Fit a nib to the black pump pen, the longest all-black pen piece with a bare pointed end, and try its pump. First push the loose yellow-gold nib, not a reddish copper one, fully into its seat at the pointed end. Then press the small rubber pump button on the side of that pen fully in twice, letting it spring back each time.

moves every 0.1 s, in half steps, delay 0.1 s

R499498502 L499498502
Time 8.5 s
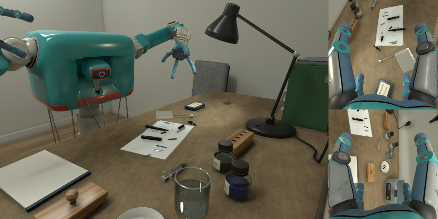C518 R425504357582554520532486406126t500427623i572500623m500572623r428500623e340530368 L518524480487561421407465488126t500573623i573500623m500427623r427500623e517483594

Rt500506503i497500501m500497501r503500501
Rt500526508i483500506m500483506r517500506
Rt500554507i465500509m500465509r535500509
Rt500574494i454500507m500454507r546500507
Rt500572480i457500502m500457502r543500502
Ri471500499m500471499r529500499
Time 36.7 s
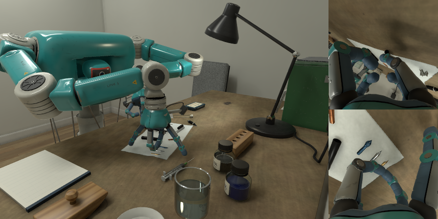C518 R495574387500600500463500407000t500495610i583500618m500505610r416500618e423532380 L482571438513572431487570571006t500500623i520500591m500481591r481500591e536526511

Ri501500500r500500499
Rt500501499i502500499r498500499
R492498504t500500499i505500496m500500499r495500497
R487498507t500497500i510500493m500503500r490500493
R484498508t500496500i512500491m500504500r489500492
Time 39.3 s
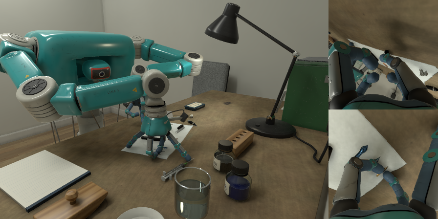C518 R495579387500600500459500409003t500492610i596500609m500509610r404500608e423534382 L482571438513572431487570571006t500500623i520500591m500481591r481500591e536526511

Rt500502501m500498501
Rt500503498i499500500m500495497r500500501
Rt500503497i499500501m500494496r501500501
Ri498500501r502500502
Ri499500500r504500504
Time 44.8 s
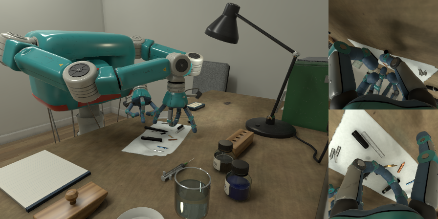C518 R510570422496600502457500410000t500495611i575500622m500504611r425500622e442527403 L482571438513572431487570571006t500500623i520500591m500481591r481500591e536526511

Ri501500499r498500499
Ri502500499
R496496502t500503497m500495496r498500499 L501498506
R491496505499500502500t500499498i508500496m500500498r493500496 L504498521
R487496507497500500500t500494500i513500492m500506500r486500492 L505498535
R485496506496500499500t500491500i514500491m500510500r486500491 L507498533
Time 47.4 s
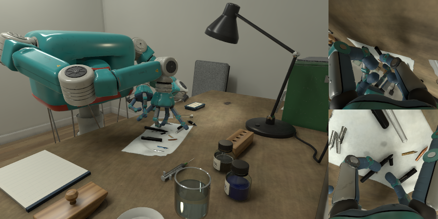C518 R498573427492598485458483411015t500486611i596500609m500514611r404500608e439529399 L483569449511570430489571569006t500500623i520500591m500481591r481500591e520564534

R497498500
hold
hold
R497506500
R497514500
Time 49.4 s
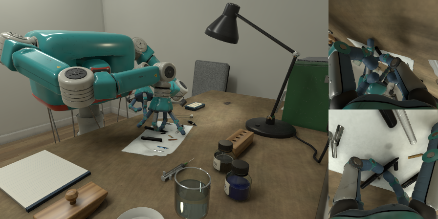C518 R496578428493598484459482411004t500491611i591500613m500509610r412500615e439530399 L483569449511570430489571569006t500500623i520500591m500481591r481500591e520564535

R499496502522496492500i495500504m500495497
R499496502520496491500i497500502r501500501
R500498503521494489500i499500501r504500503
R499498502523494490500
R499500502522494492500r501500501
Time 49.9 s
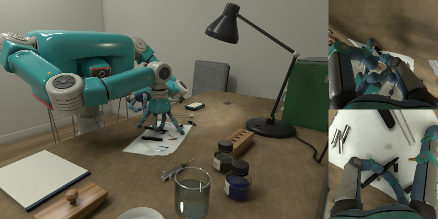C518 R497577429501600501462501408004t500491611i586500617m500509610r413500616e433534393 L483569449511570430489571569006t500500623i520500591m500481591r481500591e520564535

R499500502519496492500
R499500502512498494500
hold
hold
R499500502512500494500
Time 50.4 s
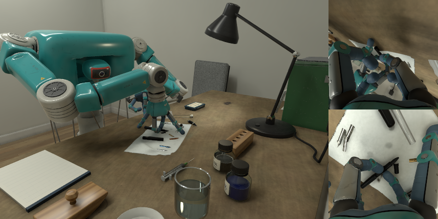C518 R497578429506599516465517408004t500491611i587500616m500509610r414500617e429538390 L483569449511570430489571569006t500500623i520500591m500481591r481500591e520564535

R498500499522500492500r499500499
R497500498518500494500t500501499i502500498m500498499r496500497
Rt500498500i503500497m500502500r490500492
Rt500495500i509500493m500505501r492500494
Ri510500491m500506501r495500496
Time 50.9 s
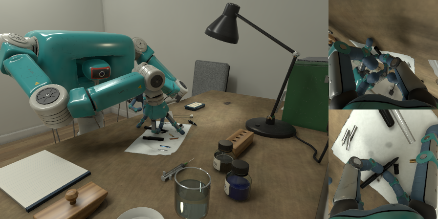C518 R497578429510596527466529410005t500490611i587500616m500509610r410500614e425541388 L483569449511570430489571569006t500500623i520500591m500481591r481500591e520564535

Ri511500491r497500497
Ri506500494m500505502r497500497
Ri503500497m500505502
Ri502500498
Ri502500498m500505502
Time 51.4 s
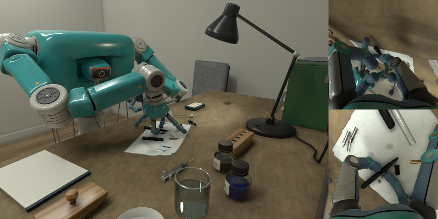C518 R497578429510596527466528410013t500486611i595500610m500512610r405500610e425541388 L483569449511570430489571569006t500500623i520500591m500481591r481500591e520564535

Ri502500498
Rm500504503
R500498500499500502500
R500494500496500502500i502500498m500504503
R499488502495502503500
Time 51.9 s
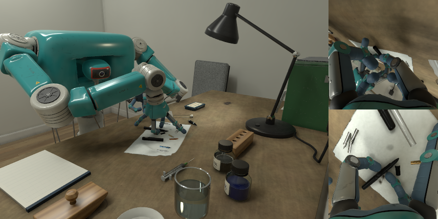C518 R497577429509596526466527410015t500486611i593500611m500515612r404500609e426541388 L483569449511570430489571569006t500500623i520500591m500481591r481500591e520564535

R497480500493504502500i502500498
R498476499490506503500m500498499
R501474496488508506500i502500498m500497498
R505480497488516506500t500504500i504500496m500492498
R510488490491524505500e516480505
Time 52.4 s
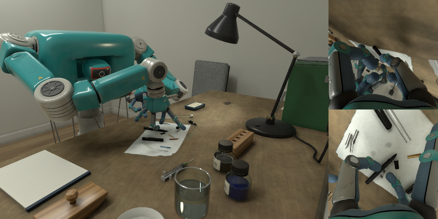C518 R497573428507598517459518410016t500486611i592500613m500515612r404500609e429537389 L483569449511570430489571569006t500500623i520500591m500481591r481500591e520564535

R513496487492530507500t500502500m500497499
R516498487492532507500t500503498i503500497m500494496r501500501
R514500488492532507500t500501501i504500496m500499500r499500500
R516498487493532505500t500503498i503500497m500495497r501500501
R516498487493532505500t500505497i501500499m500492495r505500504
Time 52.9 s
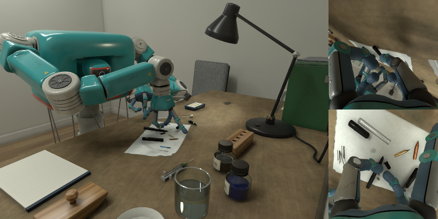C518 R500572425505600508437509423004t500490610i592500612m500508609r404500609e433533392 L483569449511570430489571569006t500500623i520500591m500481591r481500591e520564535

R516500487493532505500t500500501i506500495m500501501r501500500
R513500487493528505500r497500497
R510498490493522505500i506500495r493500494
R508498493496518505500i502500498
R505498497499514502500r497500497
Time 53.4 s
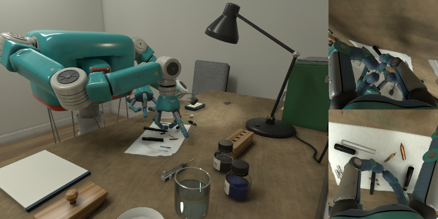C518 R505573421500600501417501444004t500491611i596500608m500509610r406500611e436531396 L483569449511570430489571569006t500500623i520500591m500481591r481500591e520564534

R504496498497508500500r499500499e503508510
hold
hold
hold
hold
R496498505499492502500t500495500m500505501
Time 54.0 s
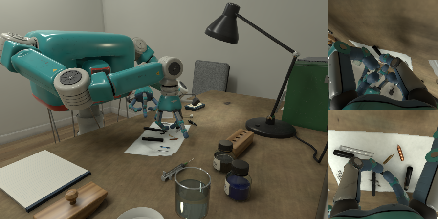C518 R505573420500600500414500448005t500491611i596500609m500509611r404500608e438531398 L483569449511570430489571569006t500500623i520500591m500481591r481500591e520564534

R494498508498484503500
R490496513495476503500m500504500
R488496516493470505500
R488496516492468507500
R489496514492468507500
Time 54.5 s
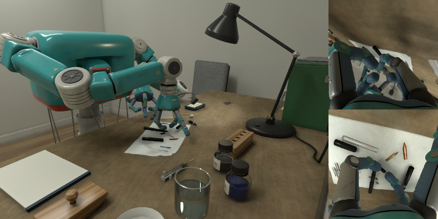C518 R504573422497600496424495435014t500486611i596500609m500513611r404500608e438531398 L483569449511570430489571569006t500500623i520500591m500481591r481500591e520564534

R489496514493468505500
R488496516493468505500
R488496516492470507500
R488496516492470507500
R486500512493472505500
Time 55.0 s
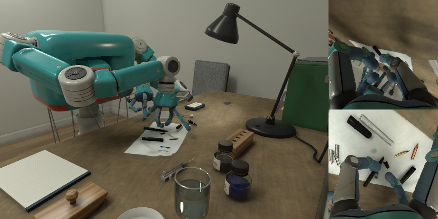C518 R501572426494599488448486416014t500486611i596500609m500514611r404500608e440529400 L483569449511570430489571569006t500500623i520500591m500481591r481500591e520564534

R485506509495474503500e499488492
R487508507495480503500e499484489
R489506504498486503500e499490492
R492502504e498496496
R496498502500498500500
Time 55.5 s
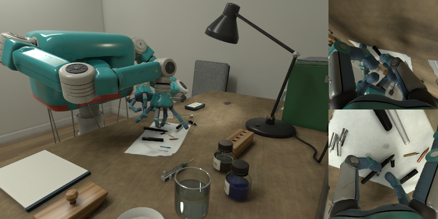C518 R497574428493598481468480407014t500486611i596500609m500514611r404500608e440527398 L483569449511570430489571569006t500500623i520500591m500481591r481500591e520564534

R499498502
hold
hold
R499504502497500500500
R497510500494500501500
